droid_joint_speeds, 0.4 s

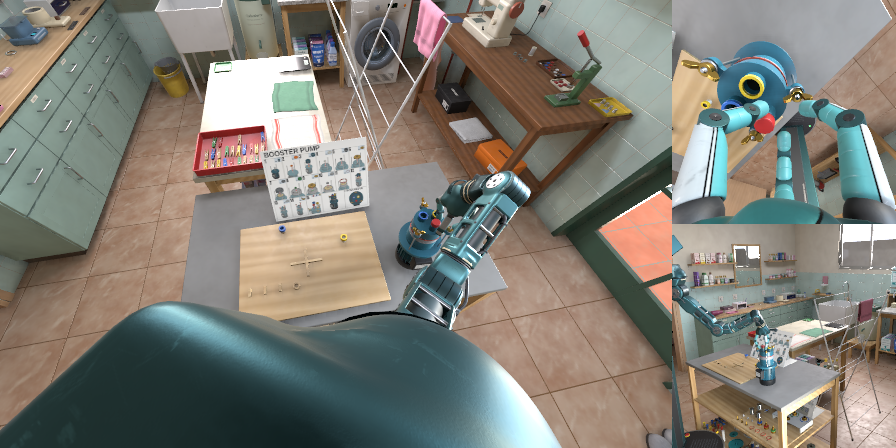R joints 7 39 78 34 -93 129, 609 2 296, 0 0 -100, -59 -81 0, 42, tips 0 -30 153, 25 15 153, -25 15 153. Torso joints 833. Base. Head 34 57. Camera 89 39 934, 45 31 -84, 56 -83 0

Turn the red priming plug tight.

[-0.12, 0.05, -0.11, -0.05, 0.11, 0.06, 0.72, 0.000, -0.004, 0.000, 0.000, 0.000, 0.000, 0.000, 0.000, 0.000, 0.000, 0.000, 0.000, -0.003, 0.00, 0.00]
